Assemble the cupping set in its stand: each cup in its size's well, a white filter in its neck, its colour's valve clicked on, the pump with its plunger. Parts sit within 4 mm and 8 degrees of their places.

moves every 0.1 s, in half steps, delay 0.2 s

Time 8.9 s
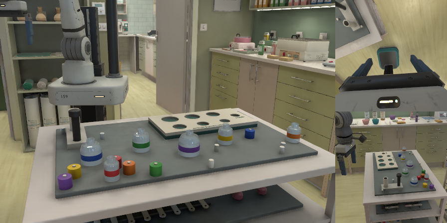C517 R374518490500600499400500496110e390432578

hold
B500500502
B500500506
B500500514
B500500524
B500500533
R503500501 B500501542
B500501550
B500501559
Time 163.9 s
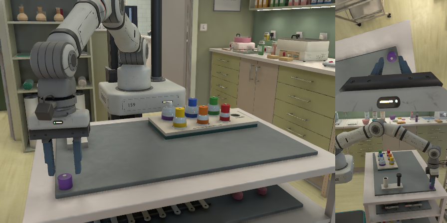C517 R446577385502600494401501483042e454490476

hold
R500500500
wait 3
R500504500
R502508499
R502510499
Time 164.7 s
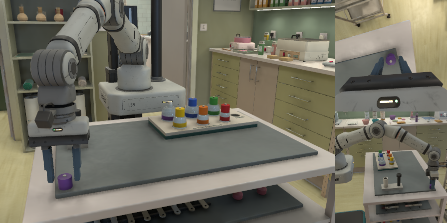C517 R446579384501600494401500483042e454491476

R500510500500500500478
R498508501
hold
hold
hold
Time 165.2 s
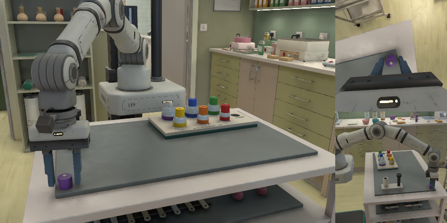C517 R446582384501600494401500483033e454492475

hold
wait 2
R504490507
R511478517
R525470541
R535470565
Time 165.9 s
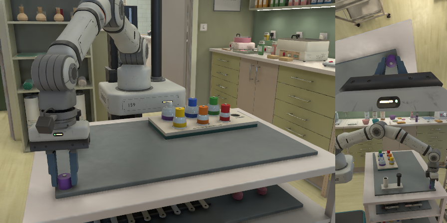C517 R447581385501600494401500483028e455489476

R546470585
R551470593
R553474596
R553476596
R555476598
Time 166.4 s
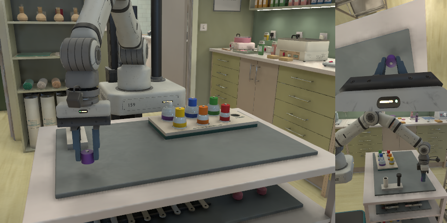C517 R457573404501600493401500483028e461466490

R555476598
R555478598
R553480596
R553478596
R553478596
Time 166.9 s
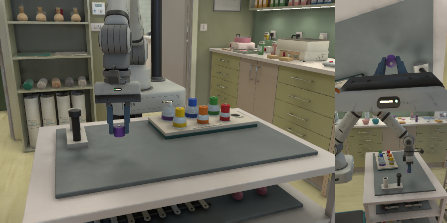C517 R472567430501600493401500483028e468449508

R555478595
R555478595
R555480598
R553480596
R553482596
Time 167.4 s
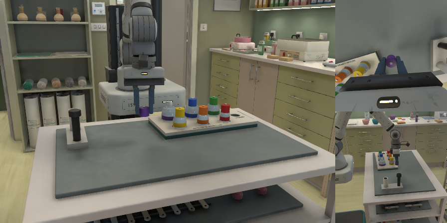C517 R486562456501600493401500483028e472438528

R552484595
R546488582
R538494566
R527502545
R517506530
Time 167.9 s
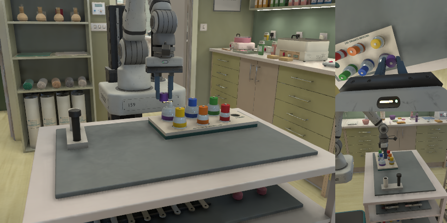C517 R499558480501600493401500483028e473433545

R509504513
R503504505
hold
hold
hold
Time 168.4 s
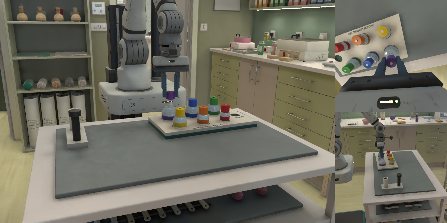C517 R503559486501600494401500483028e474433546

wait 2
R499504498
R499510498
R500514500
R500514500
R500514500
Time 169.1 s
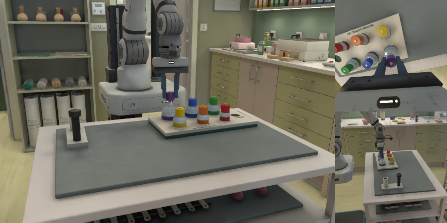C517 R502561485501600494401500483028e475433544

R500514500
R500514500
R500514500
R500516500
R500516500
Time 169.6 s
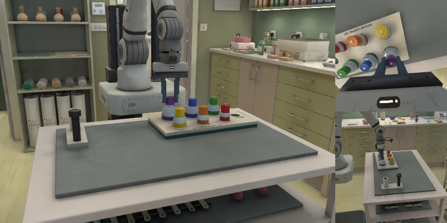C517 R502565485501600494401500483028e476434541

R500514500
R500518500
R500520500501500502500
hold
hold
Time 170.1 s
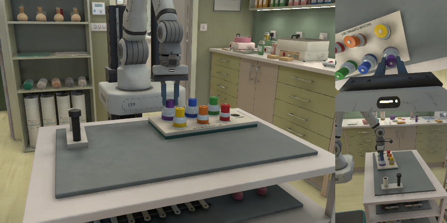C517 R503567486501600493401500483028e477434540

R500510500
R500502500500500500514
hold
R500500500
hold
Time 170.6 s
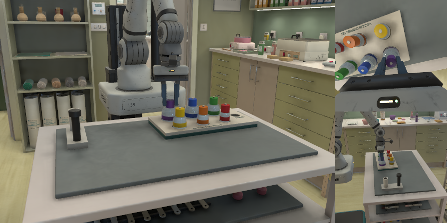C517 R503567486501600494401500483032e477435540

hold
hold
R500500500
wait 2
R500486500
R497470499
